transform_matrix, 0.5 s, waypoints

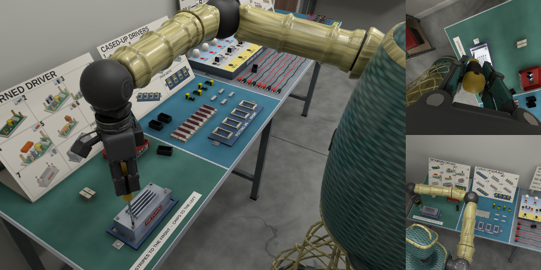R 563 311 222, -1 0 -100, 79 -61 -1, 31. Base. Camera 197 647 726, 37 -69 -62, -87 -49 3
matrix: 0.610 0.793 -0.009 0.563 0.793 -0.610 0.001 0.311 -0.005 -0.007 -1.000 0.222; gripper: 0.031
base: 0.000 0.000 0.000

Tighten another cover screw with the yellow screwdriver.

matrix: 0.846 0.534 -0.007 0.563 0.534 -0.846 0.005 0.314 -0.004 -0.008 -1.000 0.213; gripper: 0.025
